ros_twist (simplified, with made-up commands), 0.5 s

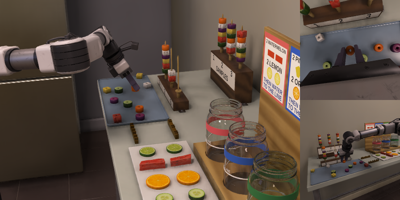R 689 240 66, 48 15 -86, 31 -95 0, 26. Base. Camera 839 -1265 643, -6 92 -39, 100 5 -4

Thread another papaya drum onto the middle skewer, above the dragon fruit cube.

twist: {linear: {x: 0.118, y: 0.057, z: 0.191}, angular: {x: 0.00, y: 0.00, z: -0.11}}
gripper: {position: 0.023}
cmd_vel: {linear: {x: 0.000, y: 0.000}, angular: {z: 0.000}}
